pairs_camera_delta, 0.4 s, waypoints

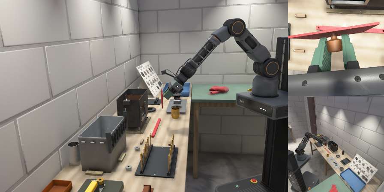R 130 -2 1443, -63 74 23, -1 -31 95, 22. Base. Camera 594, -4 -97 -26

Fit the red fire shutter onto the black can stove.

position x=-96 y=-27 z=+32 rotation rx=-2.3 ry=+10.7 rz=+2.5 grip=-14
